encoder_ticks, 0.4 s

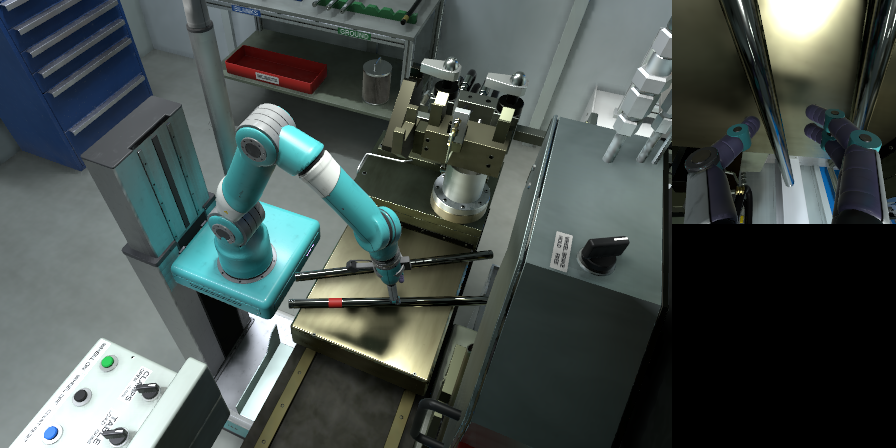R joints 1 16 115 3 43 -133, 441 27 44, 21 15 -97, -35 94 7, 38, tips 0 -28 122, 10 25 123, -10 24 123. Torso joints 532. Camera 565 -558 949, -27 59 -76, 91 41 -1
2060,2235,3360,2083,2539,538,38,0,-28,122,10,25,123,-10,24,123,532

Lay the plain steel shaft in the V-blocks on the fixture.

1904,2259,3278,1892,2712,652,36,0,-26,122,10,25,123,-10,24,123,532
